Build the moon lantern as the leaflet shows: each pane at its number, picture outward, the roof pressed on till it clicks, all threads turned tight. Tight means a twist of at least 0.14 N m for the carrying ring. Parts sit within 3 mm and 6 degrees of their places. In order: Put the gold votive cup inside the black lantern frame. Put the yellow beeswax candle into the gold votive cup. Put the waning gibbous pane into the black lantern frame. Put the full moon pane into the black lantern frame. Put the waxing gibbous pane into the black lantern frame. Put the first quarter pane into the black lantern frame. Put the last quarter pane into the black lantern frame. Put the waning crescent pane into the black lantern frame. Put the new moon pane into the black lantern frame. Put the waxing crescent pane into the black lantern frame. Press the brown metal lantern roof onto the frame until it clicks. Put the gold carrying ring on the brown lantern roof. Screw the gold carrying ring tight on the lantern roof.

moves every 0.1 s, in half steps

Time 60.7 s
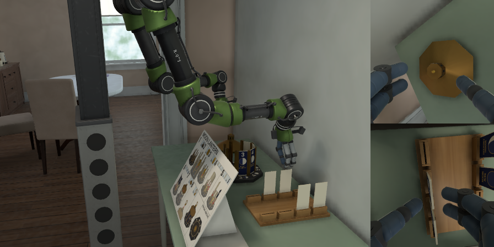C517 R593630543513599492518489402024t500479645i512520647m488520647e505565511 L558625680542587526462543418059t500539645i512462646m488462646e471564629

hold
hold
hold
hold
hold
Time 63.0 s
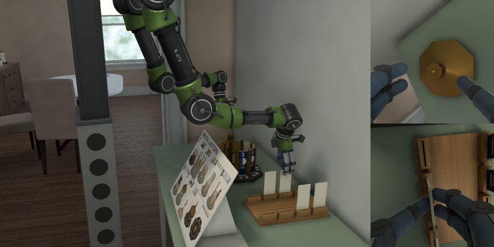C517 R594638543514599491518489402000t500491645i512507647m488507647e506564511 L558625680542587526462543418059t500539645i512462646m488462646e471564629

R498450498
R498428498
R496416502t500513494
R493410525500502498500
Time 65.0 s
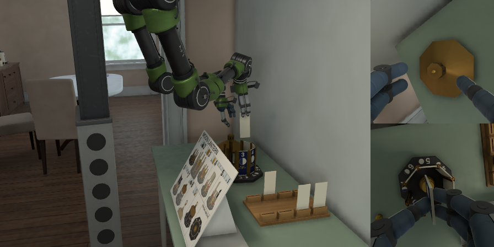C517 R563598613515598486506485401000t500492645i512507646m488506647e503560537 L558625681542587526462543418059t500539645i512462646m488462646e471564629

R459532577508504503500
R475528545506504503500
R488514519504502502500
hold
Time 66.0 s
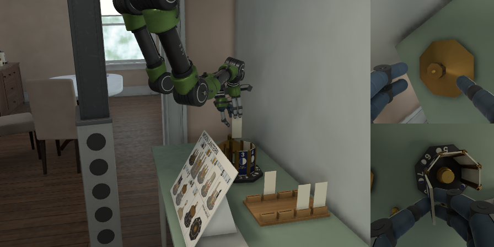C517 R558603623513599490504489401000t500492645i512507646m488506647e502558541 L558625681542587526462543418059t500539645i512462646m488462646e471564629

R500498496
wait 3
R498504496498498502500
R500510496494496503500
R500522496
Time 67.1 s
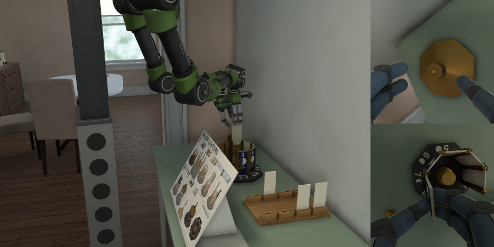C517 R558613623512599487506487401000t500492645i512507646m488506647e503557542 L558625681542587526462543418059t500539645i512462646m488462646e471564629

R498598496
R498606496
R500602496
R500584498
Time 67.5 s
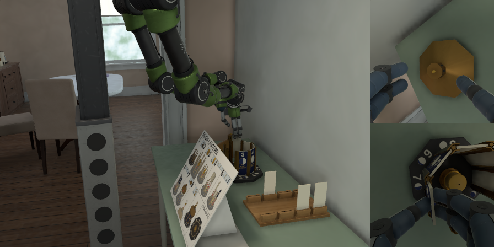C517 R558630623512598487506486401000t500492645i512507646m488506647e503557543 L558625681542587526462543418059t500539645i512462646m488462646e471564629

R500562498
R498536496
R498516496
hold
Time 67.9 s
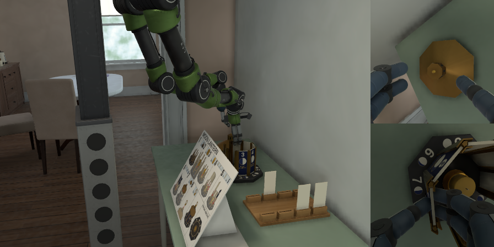C517 R558636623512598487506487401000t500492644i512507646m488506647e504556544 L558625681542587526462543418059t500539645i512462646m488462646e471564629

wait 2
Rt500506498i500495498m500494498
R498498498t500499500i500499500m500499500
R498496498t500498500i500501500m500502500
R498490498t500497500i500503500m500503500
R498462496t500497500i500504500m500504500
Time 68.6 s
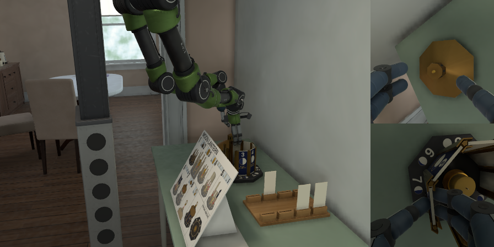C517 R558636623512599487506487401002t500489645i512509646m488508647e504556544 L558625681542587526462543418059t500539645i512462646m488462646e471564629

R501432492500496498500t500492500i500508500m500510500
R515426458495472489500t500491500i500510500m500511499
R531444420485446476500
R544468388478424464500m500505500
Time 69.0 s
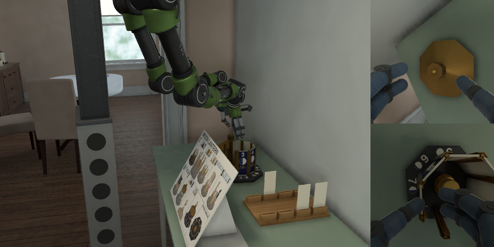C517 R560626618519597487518484403020t500481645i512518646m488518646e502559539 L558625681542587526462543418059t500539645i512462646m488462646e471564629

R552482373473414459500
R556492371471410457500
R556498371469408455500
R556502375465408458500
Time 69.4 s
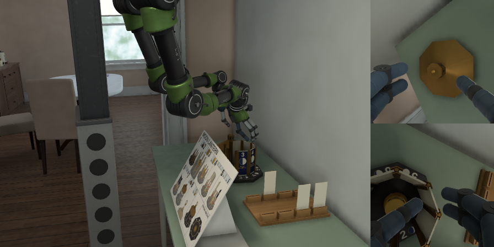C517 R570624597548587490555461426023t500480645i512520646m488520647e495565525 L558625680542587526462543418059t500539645i512462646m488462646e471564629

R554502377461408460500
R555504383460410464500
R553506385458412467500
R554506389456412471500
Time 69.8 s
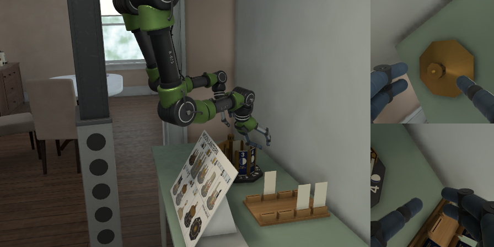C517 R581624578568573504571436472023t500480645i512520646m488520647e489568515 L558625680542587526462543418059t500539645i512462646m488462646e471564629

R554506391455414475500
R554504395452416481500
R555506397448416486500
R555506397447416492500
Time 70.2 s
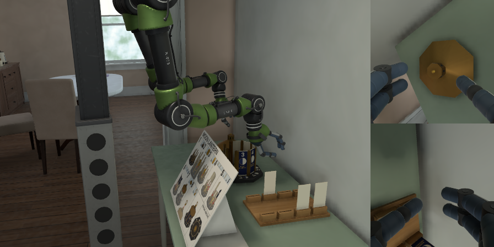C517 R590625561571568520563426524023t500480645i512520646m488520647e487569510 L558625680542587526462543418059t500539645i512462646m488462646e471564629

R555506397445416496500
R559504397442418505500
R560502394441418509500
R562502392438416519500
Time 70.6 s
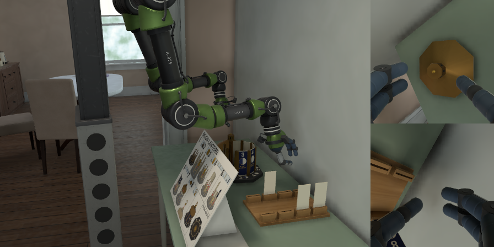C517 R600626544558576529540442571023t500480645i512520646m488520647e493568510 L558625680542587526462543418059t500539645i512462646m488462646e471564629

R564502390438416525500
R567502386440416535500
R569504383444418541500
R560508394454426539500
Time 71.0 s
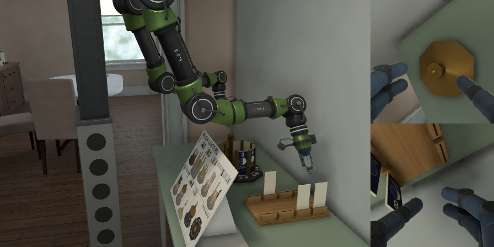C517 R610628526530593522505475597023t500480645i512520646m488520647e510563511 L558625680542587526462543418059t500539645i512462646m488462646e471564629

R548512412466438534500
R530510442480460522500
hold
R503498490496492504500
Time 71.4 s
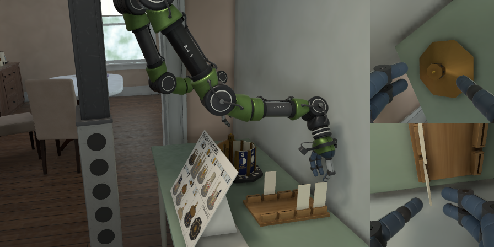C517 R616630514510599514480488597023t500480645i512520646m488520647e522557511 L558625680542587526462543418059t500539645i512462646m488462646e471564629

R498496498498498500500
hold
hold
R500516502t500504501i500496501m500495500
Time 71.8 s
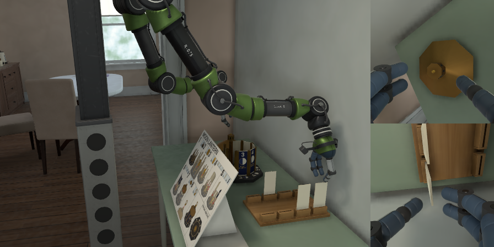C517 R616630514509599513479489597023t500480645i512520646m488520647e523557511 L558625680542587526462543418059t500539645i512462646m488462646e471564629

R498534504
R498544504t500504500i500495500m500495500
R496544502t500506500i500494500m500495500
R496530500500500498500t500506500i500494500m500495500
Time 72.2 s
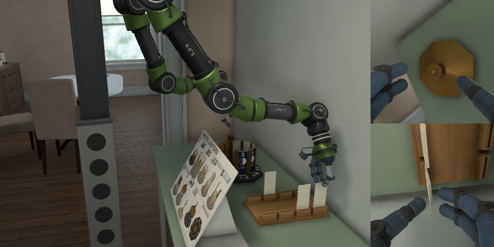C517 R616636514509599513479489597014t500484646i512515647m488515647e525556511 L558625680542587526462543418059t500539645i512462646m488462646e471564629

R498516498t500505500i500494500m500495500
Rt500505500i500494500m500494500
Rt500506500i500494500m500494500
Ri500494500m500494500
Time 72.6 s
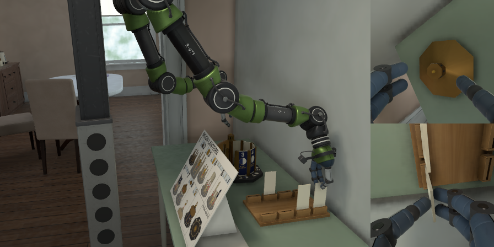C517 R616638514510599513479489597001t500491646i512508647m488509647e525556511 L558625680542587526462543418059t500539645i512462646m488462646e471564629

Rt500503498i500497498m500498498
R498498500t500508495i500493496m500494496
R498494500t500513492i500489494m500490494
R498474500t500514492m500489495
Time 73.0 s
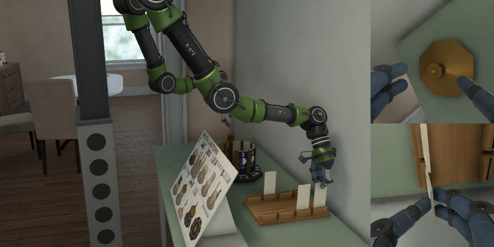C517 R616638514510599513479489597000t500492645i512507647m488508646e525556511 L558625680542587526462543418059t500539645i512462646m488462646e471564629

R498450500t500513494i500489495
R498428498
R494418505
R481418528502498496500m500490496
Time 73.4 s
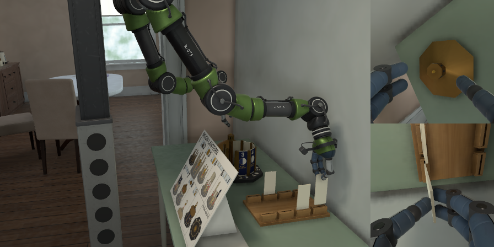C517 R616628514510599513479489597000t500492644i512507646m488507646e522557511 L558625680542587526462543418059t500539645i512462646m488462646e471564629

R467426560501496492500
R452442588501492488500
R442454605501490488500
R434464612499486488500
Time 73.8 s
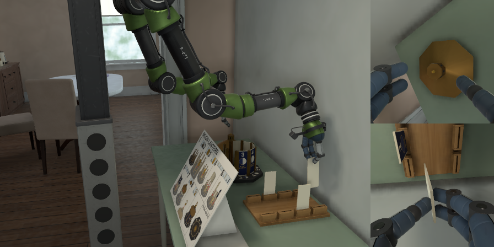C517 R610618527516598514475490596000t500492644i512507646m488507646e513562514 L558625680542587526462543418059t500539645i512462646m488462646e471564629

R431466615499484490500
R430466613499482492500
R428464611499480494500
R428462609500478496500
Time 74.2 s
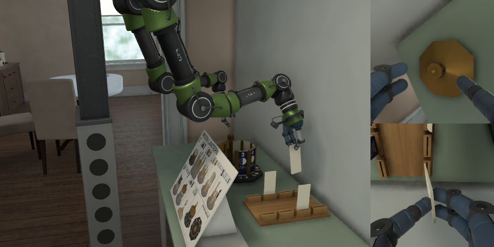C517 R599612546520597514466493594000t500492644i512507646m488507646e504565517 L558625680542587526462543418059t500539645i512462646m488462646e471564629

R426460607498478498500
R423458605498476500500
R423458603498476502500
R423458603498474504500
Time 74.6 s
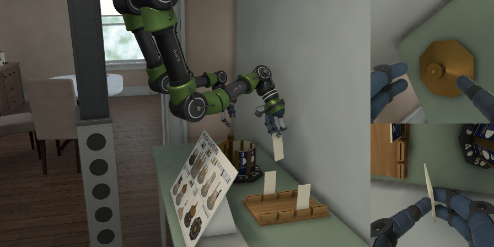C517 R586605564519597515454495588000t500492644i512507646m488507646e499565520 L558625680542587526462543418059t500539645i512462646m488462646e471564629

R423460603499474506500
R421464604499474506500
R419468604499474508500
R417474604499474510500
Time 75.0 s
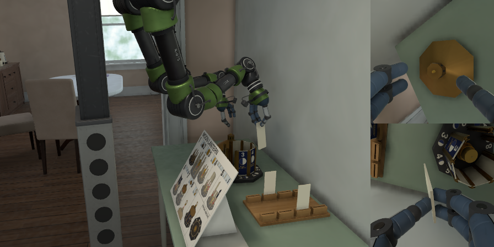C517 R573599581513598516441495581000t500492644i512507646m488507646e497565526 L558625680542587526462543418059t500539645i512462646m488462646e471564629

R418478606499476510500
R420486606499478510500
R420496608499478508500
R422506608499480508500
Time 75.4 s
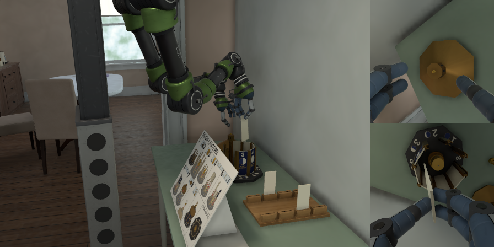C517 R560597599506598516431492572000t500492644i512507646m488507646e497562534 L558625681542587526462543418059t500539645i512462646m488462646e471564629

R423516603501482508500
R434528590501486506500
R448534570
R469528542500494502500
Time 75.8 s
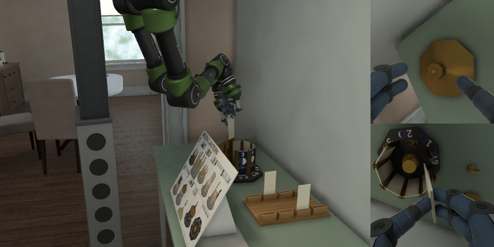C517 R548601615501599516426490566000t500492644i512507646m488507646e495559542 L558625681542587526462543418059t500539645i512462646m488462646e471564629

R484514518502498502500
hold
Rt500512494i500488494
hold
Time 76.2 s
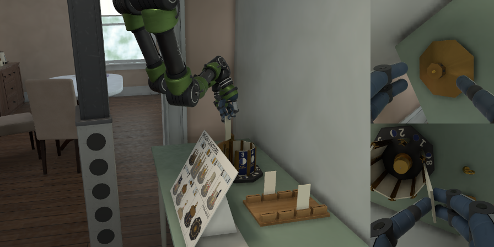C517 R547603618500599517425489565000t500492644i512507646m488507646e495559543 L558625680542587526462543418059t500539645i512462646m488462646e471564629

hold
R500510496500502502500
R502522496502502504500
R502532496502502504500
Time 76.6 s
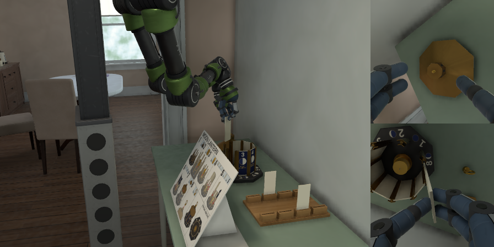C517 R547605618499599517426488566000t500492644i512507646m488508646e495559543 L558625681542587526462543418059t500539645i512462646m488462646e471564629

R502538496
R500554496
R498570496
R498588496
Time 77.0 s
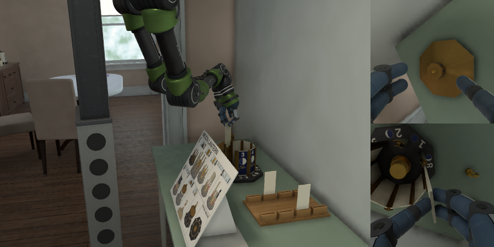C517 R547613617498598517426487566000t500492644i512507646m488508646e495559542 L558625681542587526462543418059t500539645i512462646m488462646e471564629

R498596496
R498598496
R498590496
R498574496
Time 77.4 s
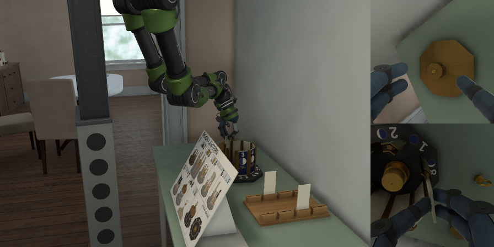C517 R547629617498598517426487566000t500492644i512507646m488507646e496559543 L558625681542587526462543418059t500539645i512462646m488462646e471564629

R500554498
R500530498
hold
hold
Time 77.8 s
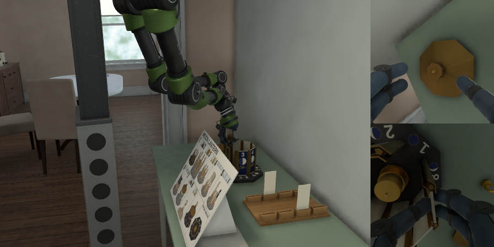C517 R547636617498598517426487566000t500492644i512507646m488507646e496558544 L558625681542587526462543418059t500539645i512462646m488462646e471564629

R498500496
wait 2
R500498498t500506498i500494498m500495498
R500496498t500499500i500499500m500499500
Rt500498500i500501500m500502500
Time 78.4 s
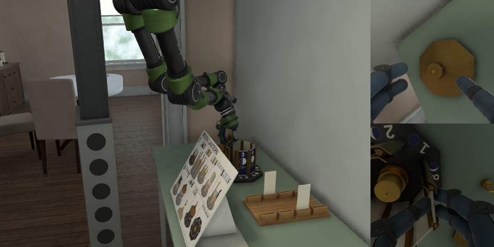C517 R547636617499598518426487566000t500491645i512508647m488508646e496558544 L558625681542587526462543418059t500539645i512462646m488462646e471564629

R500490498t500497500i500503500m500503500
R500460498t500497500i500504500m500504500
R501430492500502498500t500492500i500509500m500508500
R511428458499508494500t500491500i500510500m500509500
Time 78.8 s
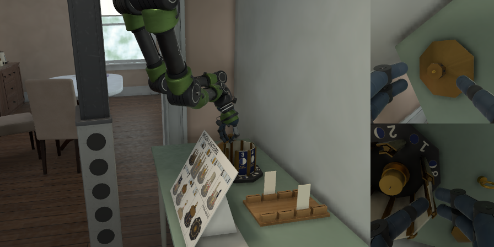C517 R547629617499598518426488566011t500485645i512513647m488514646e496559543 L558625681542587526462543418059t500539645i512462646m488462646e471564629

R523444421501516490500t500492500
R533470387501522488500
R540484373502526486500m500502500
R541494368502526486500
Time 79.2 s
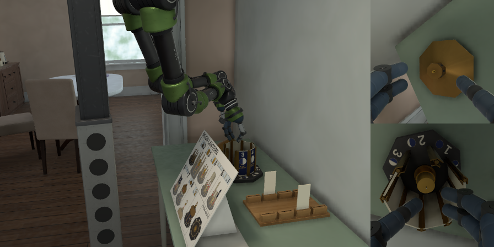C517 R553624600508598518434492575023t500479645i512519647m488519646e492564531 L558625680542587526462543418059t500539645i512462646m488462646e471564629

R543498368502524486500
R546502370503522488500
R550502372503522490500
R552504373505522491500
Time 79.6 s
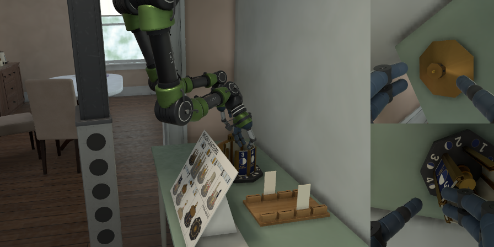C517 R562624579517597519444494583023t500479645i512520647m488520646e487568518 L558625681542587526462543418059t500539645i512462646m488462646e471564629

R554504375505520493500
R556504375506520495500
R558504377506518495500
R560504376504518496500
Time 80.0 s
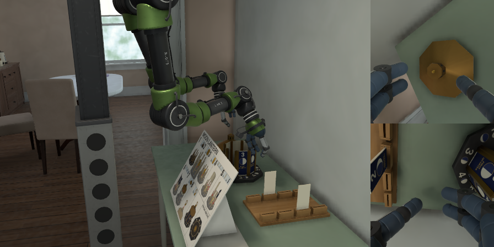C517 R572625558521596520453492588023t500479645i512520647m488520646e484569510 L558625680542587526462543418059t500539645i512462646m488462646e471564629

R563502378504518496500
R565502378504518496500
R565504380504520496500
R565504382504520496500
